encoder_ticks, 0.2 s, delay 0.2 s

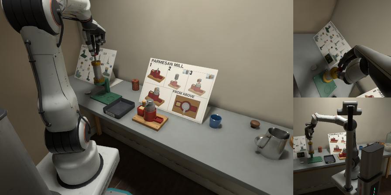R joints -19 0 92 -23 60 -3, 614 188 1138, -1 1 -100, 99 15 -1, 15, tips 22 48 176, 34 86 178, 9 83 177, -14 61 79, -31 60 72. Torso joints 434. Base. Camera -266 -343 1388, 84 20 -51, 22 -98 -1
1835,2047,3099,1781,2735,2012,15,22,48,176,34,86,178,9,83,177,-14,61,79,-31,60,72,434,0,0,2048

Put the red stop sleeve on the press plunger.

1835,2045,3118,1785,2715,2020,0,23,58,173,32,79,176,9,79,176,-14,61,79,-31,60,72,434,0,0,2048
